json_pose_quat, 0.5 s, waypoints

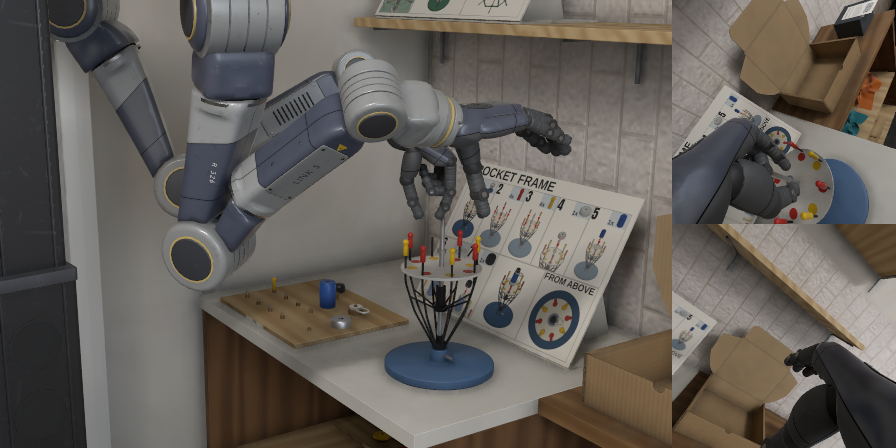R 381 -360 377, 57 -9 -82, 81 -14 57, 96, tips 15 -12 123, 21 106 124, 4 106 125, -13 107 122, -28 104 102. L 494 -95 270, 0 0 -100, -77 64 0, 6, tips 15 -32 124, 15 -63 126, 6 -44 74, -10 -40 66, -22 -39 59. Base. Camera -487 -1110 597, 60 76 -24, 78 -62 0
{"right": {"position": [0.381, -0.360, 0.377], "rotation": [0.230, 0.728, 0.616, 0.195], "gripper": 0.096, "thumb": [0.015, -0.012, 0.123], "index": [0.021, 0.106, 0.124], "middle": [0.004, 0.106, 0.125], "ring": [-0.013, 0.107, 0.122], "little": [-0.028, 0.104, 0.102]}, "left": {"position": [0.494, -0.095, 0.270], "rotation": [0.001, 0.427, -0.904, 0.000], "gripper": 0.006, "thumb": [0.015, -0.032, 0.124], "index": [0.015, -0.063, 0.126], "middle": [0.006, -0.044, 0.074], "ring": [-0.010, -0.040, 0.066], "little": [-0.022, -0.039, 0.059]}, "base": [0.000, 0.000, 0.000]}

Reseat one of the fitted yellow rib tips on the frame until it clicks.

{"right": {"position": [0.380, -0.360, 0.377], "rotation": [0.231, 0.728, 0.616, 0.195]}, "left": {"position": [0.504, -0.132, 0.264], "rotation": [0.000, 0.264, -0.964, -0.001], "thumb": [0.015, -0.031, 0.124], "index": [0.015, -0.062, 0.125], "ring": [-0.010, -0.040, 0.065], "little": [-0.021, -0.039, 0.059]}}
